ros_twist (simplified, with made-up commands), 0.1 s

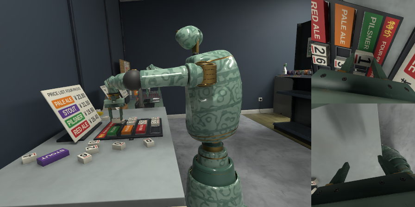R 398 -389 999, 0 0 -100, -99 -11 0, 85. L 569 67 929, -1 0 -100, 100 9 -1, 49. Base. Camera 206 1041 1188, 12 -98 -18, -99 -11 -7

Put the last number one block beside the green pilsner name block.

right_twist: {linear: {x: 0.000, y: 0.000, z: 0.000}, angular: {x: 0.00, y: 0.00, z: 0.00}}
right_gripper: {position: 0.085}
left_twist: {linear: {x: 0.009, y: -0.054, z: -0.033}, angular: {x: 0.00, y: 0.00, z: 0.00}}
left_gripper: {position: 0.035}
cmd_vel: {linear: {x: 0.000, y: 0.000}, angular: {z: 0.00}}
